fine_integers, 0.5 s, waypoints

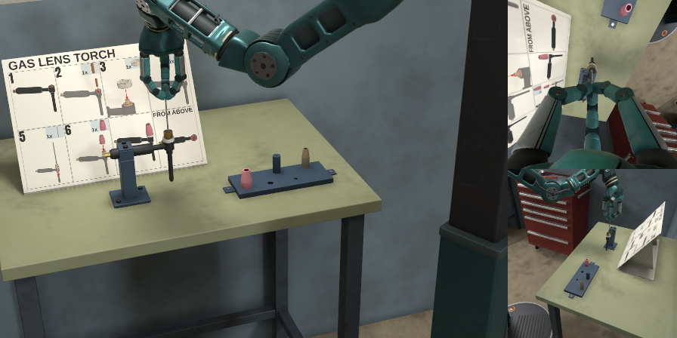R 614 109 1097, 0 0 -100, -73 69 0, 0, tips 0 -7 151, 6 3 152, -7 4 152. Base. Camera -671 1143 1771, 62 -63 -46, -72 -70 -2
61400,10865,109711,12388,-28854,54,0,0,-728,15145,562,325,15205,-664,383,15166,0,0,0

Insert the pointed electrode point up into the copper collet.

61438,10876,103890,12245,-28942,6,38,0,348,14534,-930,-513,14175,735,-616,14167,0,0,-7
